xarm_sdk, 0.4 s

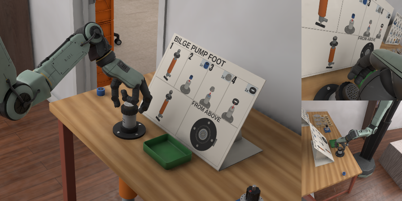R 559 -227 100, 0 -1 -100, 6 -100 1, 64, tips 20 14 149, 31 97 150, 8 98 150, -13 48 80. Base. Camera -750 -735 918, 82 28 -50, 33 -94 3
arm.set_servo_cartesian([559.1, -226.6, 99.7, 179.1, 0.0, 3.6])
arm.set_gripper_position(476)
arm.move_thumb(19.9, 13.8, 148.8)
arm.move_index(30.8, 97.3, 150.0)
arm.move_middle(8.2, 97.5, 149.9)
arm.move_ring(-13.4, 48.4, 80.2)
base.move(0.0, 0.0, 0.0)

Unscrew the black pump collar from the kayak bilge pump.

arm.set_servo_cartesian([558.2, -226.4, 92.3, 179.1, 0.0, 1.9])
arm.set_gripper_position(364)
arm.move_thumb(19.4, 21.1, 148.8)
arm.move_index(30.8, 88.6, 150.1)
arm.move_middle(8.2, 88.8, 149.9)
arm.move_ring(-13.4, 47.7, 79.7)
